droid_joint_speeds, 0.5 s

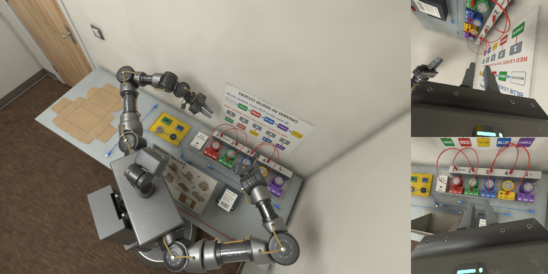R joints 114 28 -92 117 -62 -1 135, 526 -52 353, 36 43 -82, 77 -64 0, 21. L joints 111 76 -92 127 -45 9 -79, 509 287 384, 54 -63 -56, 77 64 1, 21. Torso joints 759. Base. Camera 96 -287 1404, 27 39 -88, 88 -47 6

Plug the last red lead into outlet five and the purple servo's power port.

[0.01, 0.01, 0.01, 0.04, -0.01, -0.01, 0.03, 0.81, 0.02, 0.02, 0.01, 0.04, -0.01, -0.01, 0.02, 0.81, 0.000, -0.060, 0.001, -0.050]
